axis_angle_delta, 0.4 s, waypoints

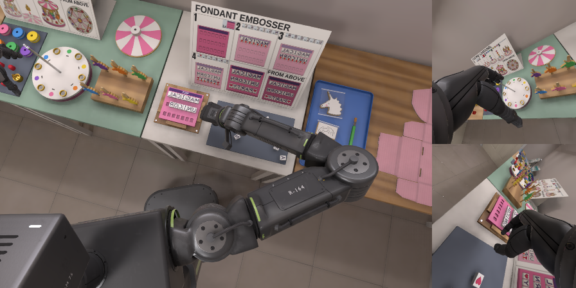R 391 -255 79, 14 -9 -99, 54 84 0, 13, tips 13 22 104, 13 57 105, 5 37 62, -8 34 55, -18 33 50. L 510 204 350, 0 0 -100, -100 0 0, 81, tips 13 10 103, 18 -89 104, 3 -90 105, -11 -90 102, -24 -88 86. Base. Camera 140 -239 909, 20 -2 -98, -17 -99 -1

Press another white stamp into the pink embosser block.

right position: -3.4 -4.7 -0.6; rotation: -0.04 -0.10 0.99 28.3; gripper: 1.3; thumb: 0.0 0.0 0.0; index: 0.0 0.0 0.0; middle: 0.0 0.0 0.0; ring: 0.0 0.0 -0.1; little: 0.0 0.0 0.0
left position: 0.0 0.0 0.0
base: 0.0 0.0 0.0
